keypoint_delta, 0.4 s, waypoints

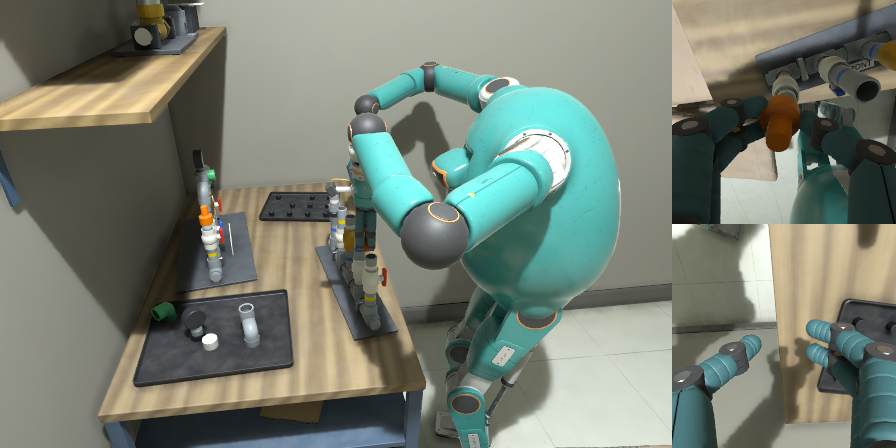R 79 602 1350, -1 100 0, -99 -1 -10, 37, tips 0 -28 145, 12 26 146, -12 26 147. L 52 508 837, 0 100 1, 12 -1 99, 23, tips 0 19 144, 12 -21 146, -12 -20 146. Base. Camera 745, -1 49 87, 100 3 0

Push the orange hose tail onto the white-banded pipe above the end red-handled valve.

R500500500504499501495499500t500500500i500500500m500501500 L509501502500499486504499515t500473486i500524490m500524490 B500500500
